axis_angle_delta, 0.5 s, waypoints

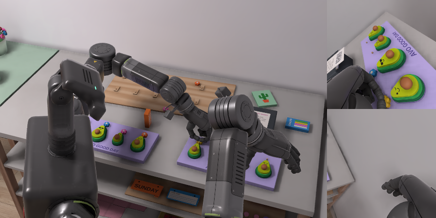R 519 -176 328, 0 0 -100, 100 0 0, 96, tips 15 -12 123, 21 106 124, 4 106 125, -13 107 122, -28 104 102. L 489 241 27, -1 0 -100, -85 53 1, 0, tips 17 -40 107, 19 -52 109, 6 -43 74, -10 -40 66, -21 -39 60. Base. Camera 173 -760 1034, 14 76 -63, 98 -21 -3

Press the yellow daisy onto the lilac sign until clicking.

right position: -0.1 0.0 0.0; rotation: -0.57 -0.82 -0.03 0.1
left position: 0.0 0.0 -1.7; thumb: 0.3 -1.5 -1.1; index: 0.4 1.6 -1.2; middle: 0.0 0.0 -0.5; ring: 0.0 0.0 -0.5; little: 0.0 0.0 -0.4
base: 0.0 0.0 0.0
